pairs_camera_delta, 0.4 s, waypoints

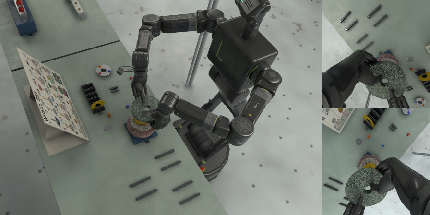R -97 -33 1466, 25 95 20, -40 -9 91, 35, tips 15 22 124, 21 72 125, 4 72 125, -12 72 122, -28 74 110. L -48 47 1418, -45 -18 87, -23 -93 -31, 35, tips 15 -22 124, 21 -72 125, 4 -72 126, -12 -73 121, -28 -74 109. Base. Camera 2294, 11 -56 -82

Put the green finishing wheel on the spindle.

R: position x=-23 y=+3 z=+43 rotation rx=+0.1 ry=-0.1 rz=-0.1 grip=-1 thumb thumb_x=+0 thumb_y=+0 thumb_z=+0 index index_x=+0 index_y=-3 index_z=-1 middle middle_x=+0 middle_y=+0 middle_z=+0 ring ring_x=+1 ring_y=-2 ring_z=+0 little little_x=+0 little_y=+0 little_z=+0 | L: position x=-22 y=+3 z=+42 rotation rx=-0.1 ry=-0.2 rz=-0.1 grip=-1 thumb thumb_x=+0 thumb_y=+0 thumb_z=+0 index index_x=+0 index_y=+3 index_z=+0 middle middle_x=+0 middle_y=+0 middle_z=+0 ring ring_x=+0 ring_y=+2 ring_z=+0 little little_x=+0 little_y=+0 little_z=+0 | base forward=+0 left=-1 turn_left=+0.0
